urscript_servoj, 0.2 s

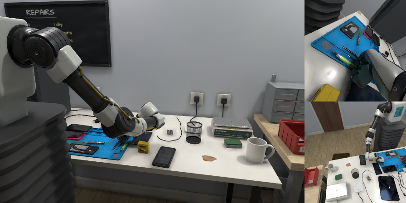R joints 17 30 58 -112 91 70, 401 -287 1, -1 6 -100, 0 100 6, 3, tips 18 33 106, 18 58 108, 6 43 74, -10 40 66, -21 39 59. Torso joints 370. Camera -560 -607 543, 94 18 -29, 19 -98 1
servoj([0.2957, 0.5323, 1.0059, -1.9489, 1.5861, 1.2172])
rq_move(247)
set_thumb([0.018, 0.033, 0.106])
set_index([0.018, 0.058, 0.108])
set_middle([0.006, 0.043, 0.074])
set_ring([-0.010, 0.040, 0.066])
set_little([-0.021, 0.039, 0.059])
set_torso([0.370])

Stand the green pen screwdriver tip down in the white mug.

servoj([0.2992, 0.5279, 0.9892, -1.9475, 1.5837, 1.2060])
rq_move(255)
set_thumb([0.018, 0.040, 0.103])
set_index([0.020, 0.051, 0.104])
set_middle([0.006, 0.043, 0.071])
set_ring([-0.010, 0.040, 0.063])
set_little([-0.021, 0.039, 0.056])
